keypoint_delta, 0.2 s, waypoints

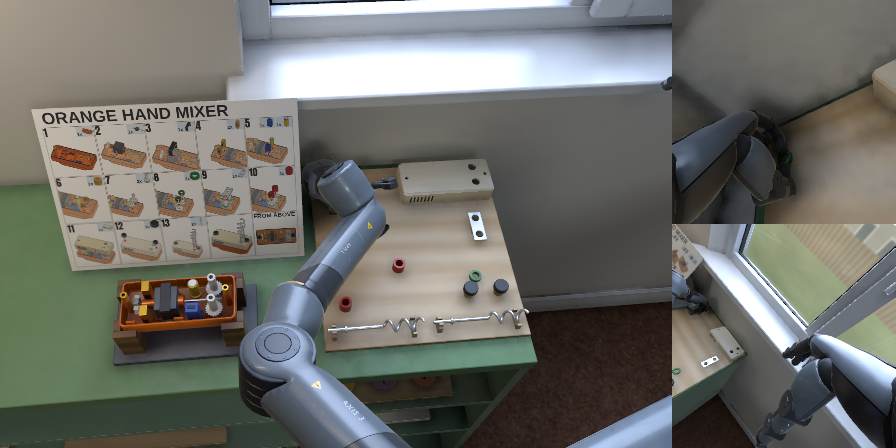R 522 606 579, 0 100 0, -40 0 92, 96, tips 17 -13 122, 29 106 123, 6 107 125, -18 107 121. L 18 1002 694, 0 100 3, 38 2 -92, 7, tips 18 -30 107, 25 -63 107, 6 -44 71, -13 -40 63. Camera 1011, 3 84 53, 100 -4 0

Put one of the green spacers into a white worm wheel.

R500500500t500500500i500500500 L500500500497500507503500493t500498499i500503499m500500498r500500498
